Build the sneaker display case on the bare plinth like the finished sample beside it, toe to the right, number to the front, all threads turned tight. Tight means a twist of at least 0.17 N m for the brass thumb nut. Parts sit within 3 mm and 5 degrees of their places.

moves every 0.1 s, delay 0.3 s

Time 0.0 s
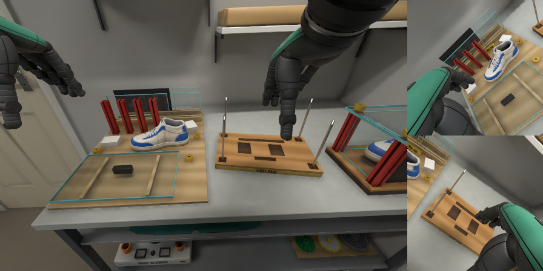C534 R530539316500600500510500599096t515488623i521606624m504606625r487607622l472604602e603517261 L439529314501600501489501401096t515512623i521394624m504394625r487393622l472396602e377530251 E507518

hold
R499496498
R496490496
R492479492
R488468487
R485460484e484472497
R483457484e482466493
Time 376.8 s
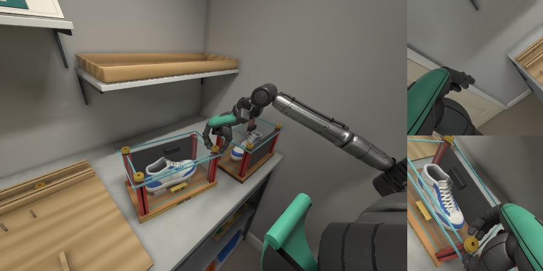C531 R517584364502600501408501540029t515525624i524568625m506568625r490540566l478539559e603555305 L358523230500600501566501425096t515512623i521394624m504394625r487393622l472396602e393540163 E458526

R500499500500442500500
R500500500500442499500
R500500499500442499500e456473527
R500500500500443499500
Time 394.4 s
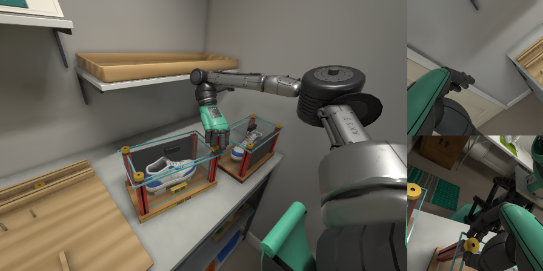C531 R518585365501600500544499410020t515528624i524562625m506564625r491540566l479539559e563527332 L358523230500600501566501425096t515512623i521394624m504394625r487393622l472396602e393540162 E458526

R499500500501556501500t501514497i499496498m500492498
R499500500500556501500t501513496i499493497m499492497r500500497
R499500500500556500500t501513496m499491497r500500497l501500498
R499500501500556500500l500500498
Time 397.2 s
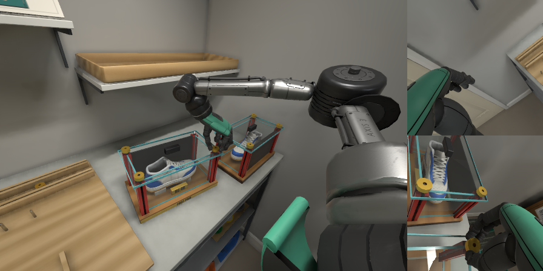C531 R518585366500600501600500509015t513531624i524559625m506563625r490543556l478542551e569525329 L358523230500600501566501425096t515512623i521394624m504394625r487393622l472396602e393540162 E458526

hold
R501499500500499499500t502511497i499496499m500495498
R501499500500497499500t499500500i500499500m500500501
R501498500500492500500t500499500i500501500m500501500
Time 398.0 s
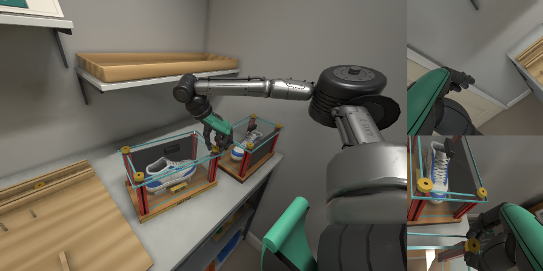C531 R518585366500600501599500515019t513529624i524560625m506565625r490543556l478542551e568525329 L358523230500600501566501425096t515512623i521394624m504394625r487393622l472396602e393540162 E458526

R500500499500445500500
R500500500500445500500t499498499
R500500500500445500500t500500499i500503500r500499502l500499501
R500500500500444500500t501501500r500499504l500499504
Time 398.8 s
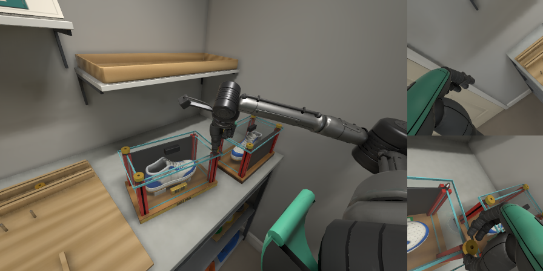C531 R517584366500600499509501600028t514525624i524567625m506568625r490542558l478541553e594544316 L358523230500600501566501425096t515512623i521394624m504394625r487393622l472396602e393540162 E458526

R500500500500445500500
R500500500499444501500l501500502
R501500500499444501500r500500502e494495509
R500500500499444501500
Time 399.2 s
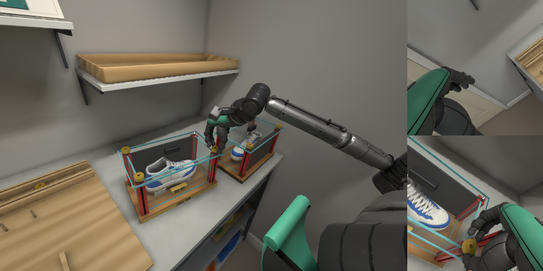C531 R517585366502600500438501578028t515525624i524568625m506568625r490542561l478540556e603554306 L358523230500600501566501425096t515512623i521394624m504394625r487393622l472396602e393540162 E458526

R500500500499444500500m501500500r500500502l500500501
R501500500499445500500
R501500499500445500500r500499501
R500499499500444500500r500499501l501499501
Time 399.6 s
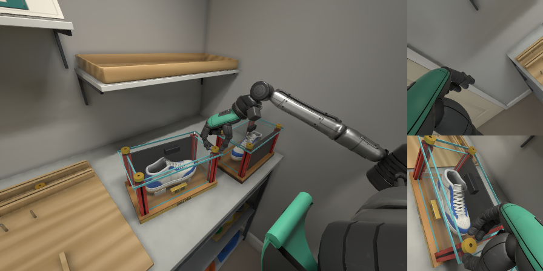C531 R517585365501600500401501513028t515525624i524568625m506568625r490542564l478540557e601553308 L358523230500600501566501425096t515512623i521394624m504394625r487393622l472396602e393540162 E458526

R500500499500444500500
R500500500499444500500r500499501
R500500500500444500500l500499501
R500500500500444500500
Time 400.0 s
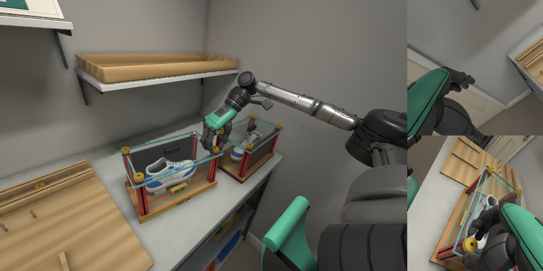C531 R517585365501600500420501441028t515525624i524568625m507568625r490541565l478540558e591541319 L358523230500600501566501425096t515512623i521394624m504394625r487393622l472396602e393540162 E458526

R501501500500445499500l500500501e461487515
R501502500500445499500
R501502501501444499500e471482506
R500501501500455499500e479482502
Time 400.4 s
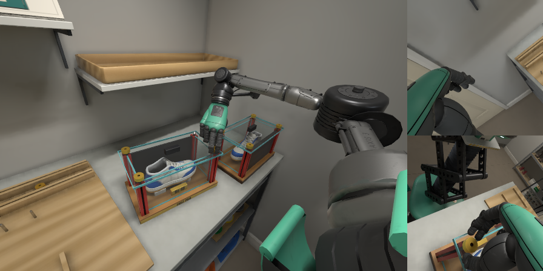C531 R517585365500600500483500401028t515525624i524568625m507568625r490540566l478539559e574533329 L358523230500600501566501425096t515512623i521394624m504394625r487393622l472396602e393540162 E458526

R501499501500476499500
hold
hold
hold
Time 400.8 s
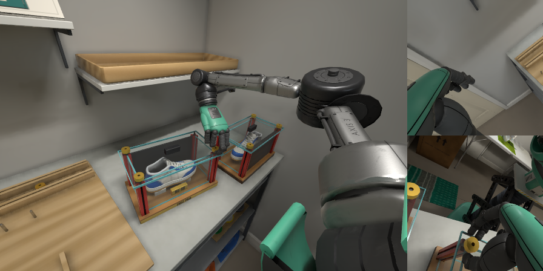C531 R518585365501600499548499412028t515525624i524568625m507568625r490540566l478539560e563527332 L358523230500600501566501425096t515512623i521394624m504394625r487393622l472396602e393540162 E458526

R500500500
hold
R500500499501500500500t500505500i500495500m500495500
R500500499t500510500i500490500m500490500
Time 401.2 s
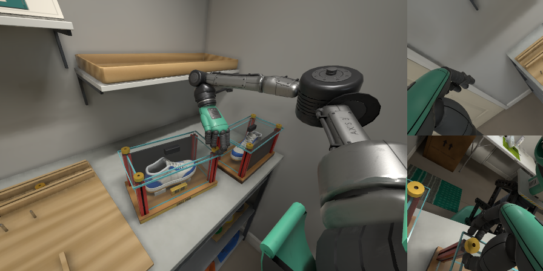C531 R518585365501600500550499413028t515525624i524568625m507568625r490540566l478539560e562527332 L358523230500600501566501425096t515512623i521394624m504394625r487393622l472396602e393540162 E458526

R500500499501501500500t501505499i499498500m500497499l501500499
Rt501514496i499495498m499495497r500500497l501500497
R500500500500504500500t502523491i498493496m499491494
R500500500500508500500t502521492i499492497m499491496r500500497
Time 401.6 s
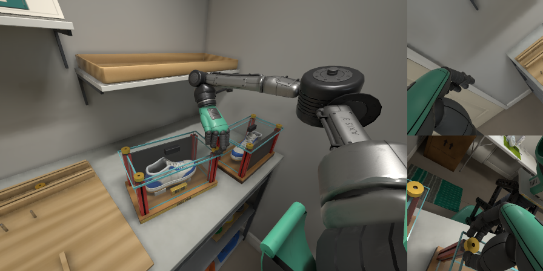C531 R518586365501600500550500413019t515529625i524562625m507563626r490540566l478539560e562527332 L358523230500600501566501425096t515512623i521394624m504394625r487393622l472396602e393540162 E458526

R500499499500520500500t502522492i499492497m500490496r500500497l501500497e505499498
R500499498500538501500t501514496i499495499m500493498e516507497
R500499499500551501500t501515495m500492497r500500497
R500499499500556501500t501519494i499494499m499491497r500501497l500500498
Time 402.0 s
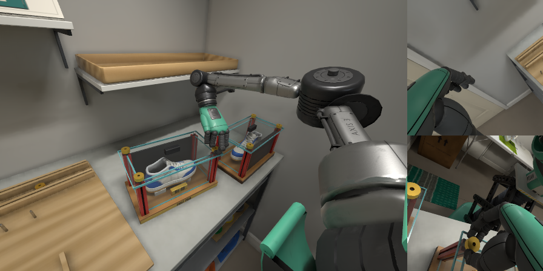C531 R518586365501600501542500409016t515532623i523562624m506563624r490540563l479539557e563527332 L358523230500600501566501425096t515512623i521394624m504394625r487393622l472396602e393540162 E458526

R499499499500556501500t502521492i499492497m499489495l500500498
R499499499500556501500t501514495i499495498m499493497r500501497l500500498
R498500499500556501500l500501498
R498499500501557501500r500501498
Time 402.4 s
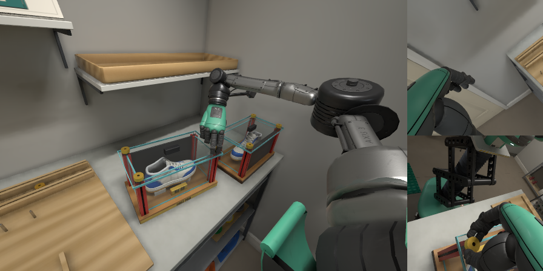C531 R518586365502600500476501403016t515531623i523562625m506563624r490540559l479539554e571531329 L358523230500600501566501425096t515512623i521394624m504394625r487393622l472396602e393540162 E458526

R498499500501557501500
R498499501500556501500t500518494i499494498m500493497r500501499l500501499
R498499501500556501500t500520493i499493498m500491497r499501499
R498499501500556501500t501523491i499492497m500490496l500501499e523526471
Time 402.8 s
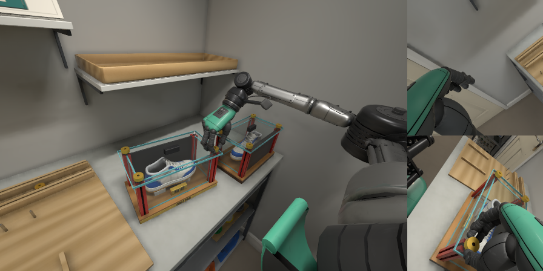C531 R517586365501600500415501448017t516531623i523562624m506563624r490541557l479540552e588540321 L358523230500600501566501425096t515512623i521394624m504394625r487393622l472396602e393540162 E458526

R498499502501557500500t500523492r499502499
R498499502501557500500t501525491i499491497m499489496e511515482
R498499502501549500500r500501500
R499499503501535501500
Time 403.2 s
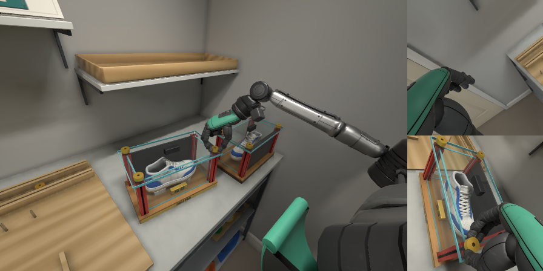C531 R517586365500600499402501522016t515531623i523561624m506562624r490542556l478541551e601551309 L358523230500600501566501425096t515512623i521394624m504394625r487393622l472396602e393540163 E458526

R499500503501524500500
R499499503501519499500
R499499503500518499500
R500500503500519499500
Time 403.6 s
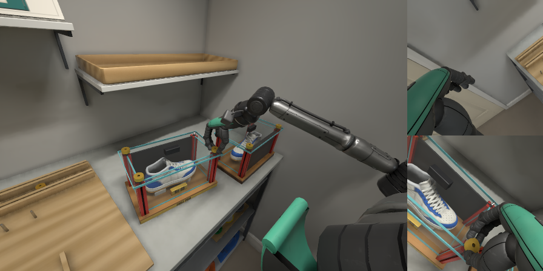C531 R517586365499600500432500573016t514530624i524560624m506562625r490543556l478541551e604555304 L358523230500600501566501425096t515512623i521394624m504394625r487393622l472396602e393540163 E458526

R500500503500527499500
R500500503500540499500
R500500503500551499500
R500500503500556499500
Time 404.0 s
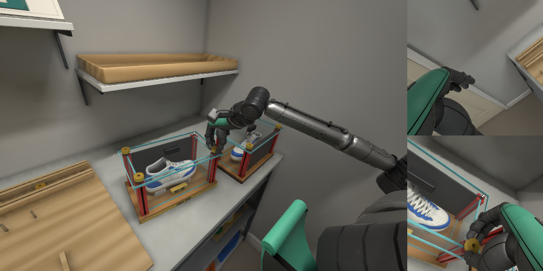C531 R516586365499600500454500589016t514530624i524559623m505562625r490543556l478541551e603554305 L358523230500600501566501425096t515512623i521394624m504394625r487393622l472396602e393540162 E458526

R501500502500557499500
R501499502500557499500
R501500502500557499500e454470531 Le499500500
R501500501500557498500
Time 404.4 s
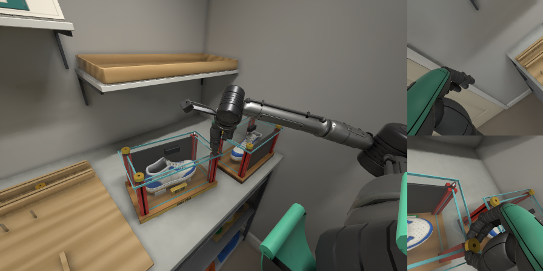C531 R517586366499600500520500598015t513530624i524559623m505562625r490543556l478541551e596546314 L358523230500600501566501425096t515512623i521394624m504394625r487393622l472396602e393540162 E458526

R502499501499557498500t505525491i498493498m500487495e454471520
R501500500499557499500e456468514
R501499500500546499500e468472507
R501499500500525499500
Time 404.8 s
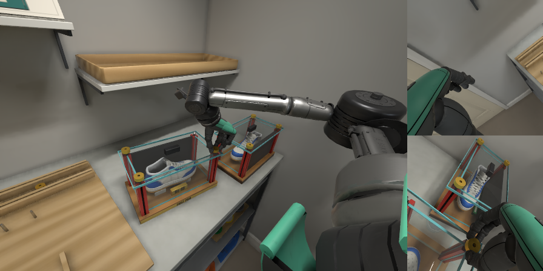C531 R517586366499600502583500556015t513531623i524560624m505563625r490543556l478541551e580535326 L358523230500600501566501425096t515512623i521394624m504394625r487393622l472396602e393540162 E458526

hold
Rt503517495i499494499m500490496
Rt503516495
Ri499495498
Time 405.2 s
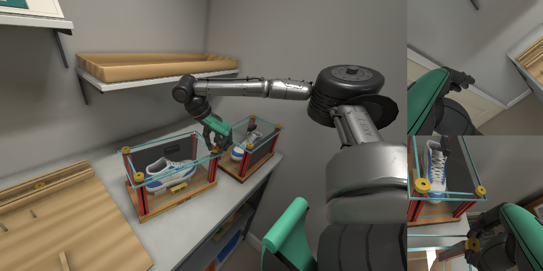C531 R517586366500600501600499508015t514532624i523561624m506563625r490543556l478541551e568525330 L358523230500600501566501425096t515512623i521394624m504394625r487393622l472396602e393540162 E458526

hold
R501500500
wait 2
R501499500500498500500t501509497i500497499m500495498
R501499500500495500500t499500500i500500501m500500501
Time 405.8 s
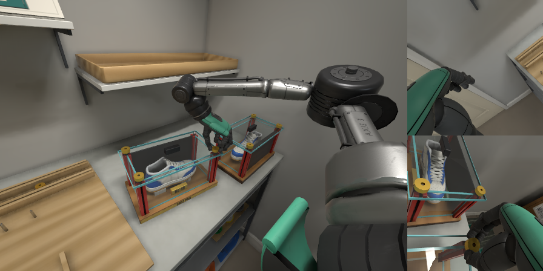C531 R517586366501600501600499508016t514531624i523561624m506563625r490543556l478541551e568525330 L358523230500600501566501425096t515512623i521394624m504394625r487393622l472396602e393540162 E458526

R501498500500489500500t500499500i500501500m500501500
R501498500500482500500t500499500i500502500m500502500
R501498500500468500500t500499499i500503499m500503499
R500497500500454500500t500499500i500503500m500503500e531510488
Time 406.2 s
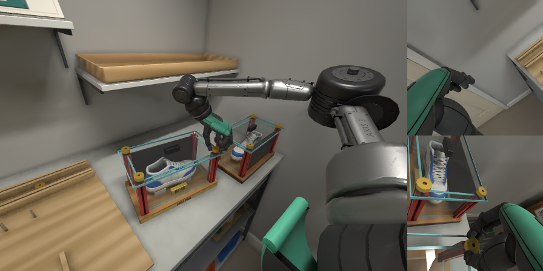C531 R517585366501600501599499513018t514529624i523561625m506563626r490543556l478541551e568526330 L358523230500600501566501425096t515512623i521394624m504394625r487393622l472396602e393540162 E458526

R500498499500446500500t499499499i500502500m500503500
R500499499500444499500e544535481
R500500500500445499500t500499500r500499501l500500501
R500500501500445499500i500501501r500499502
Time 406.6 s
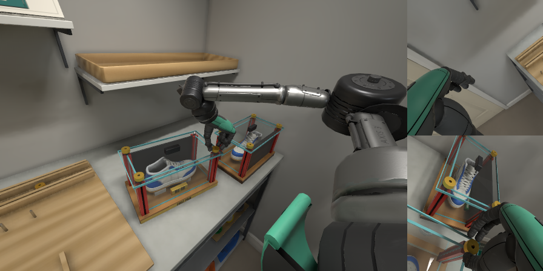C531 R517585366500600501581500558024t515527624i523564624m506566625r490543556l478541551e576528327 L358523230500600501566501425096t515512623i521394624m504394625r487393622l472396602e393540162 E458526

R500499500500444500500e538539467
R501500499500444500500i500501500r500500502l500500501
R501500499501445500500i500501500r500500502l500500503
R500500500500445501500l500500501
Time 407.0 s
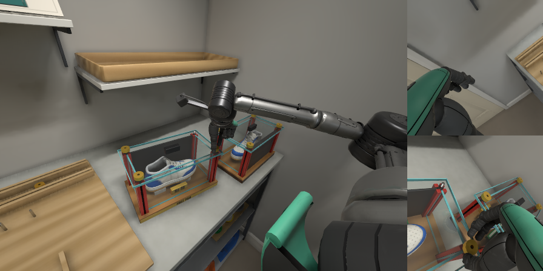C531 R517584366501600500519500598027t514525624i523565625m506568625r490542557l478541551e592542318 L358522230500600501566501425096t515512623i521394624m504394625r487393622l472396602e393540163 E458526

R500500500500444501500r500500502l500500502e510515483
R500500500499444501500i500501500r500500502l501498503
R500500500499444501500i500501500l501499503e496501505
R500499500499444500500r500500502l501500503
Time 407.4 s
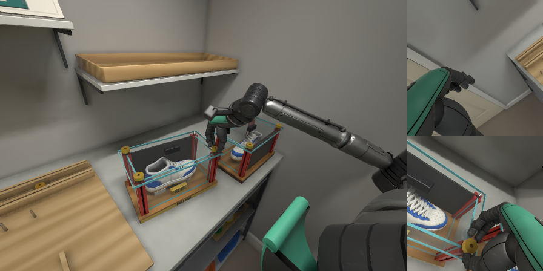C531 R517585365501600500446501584027t515526624i523566625m506568625r490542559l477541553e603553306 L358523230500600501566501425096t515512623i521394624m504394625r487393622l472396602e393540163 E458526

R500499500500444500500i500501500r500500502l500500502
R500500499500445500500
R500499500499445500500r500500502l500500501
R500499500499444500500l501500501
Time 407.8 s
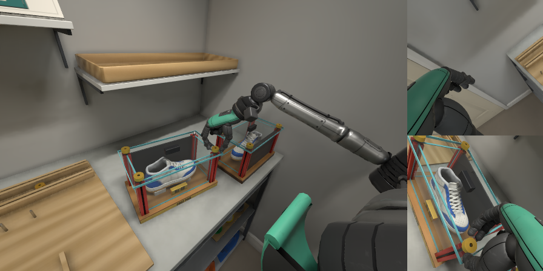C531 R517585365501600500402501522027t515526624i523567625m506568625r490542562l478540557e602554307 L358523230500600501566501425096t515512623i521394624m504394625r487393622l472396602e393540162 E458526

R500499500500444500500
R500500499500444500500r500499501
R500500500500444500500l500499501
R500501500500444499500r500499501e456481522
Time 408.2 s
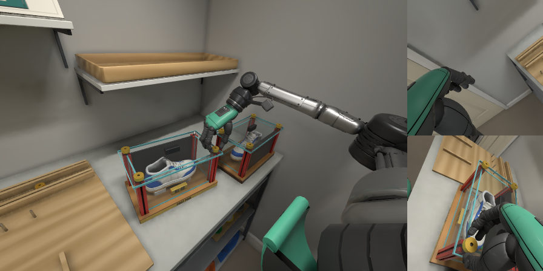C531 R517585365501600500414501448028t515526624i523568625m506568625r490542564l478540558e593543318 L358523230500600501566501425096t515512623i521394624m504394625r487393622l472396602e393540162 E458526

R501502500500445499500r500499501
R501502500500445499500e464487513
R501502500500444499500r500499501e468488510
R501501500501447499500e475483505
